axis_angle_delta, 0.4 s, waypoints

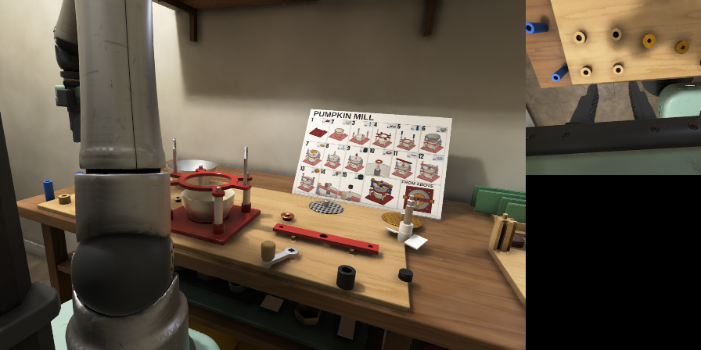R 298 398 995, 0 0 -100, 1 -100 0, 40. Base. Camera -199 -274 1117, 89 37 -26, 39 -92 5

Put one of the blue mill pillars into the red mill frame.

position: -2.1 13.3 -8.0; rotation: -0.01 0.13 -0.99 0.4
base: 0.0 0.0 0.0
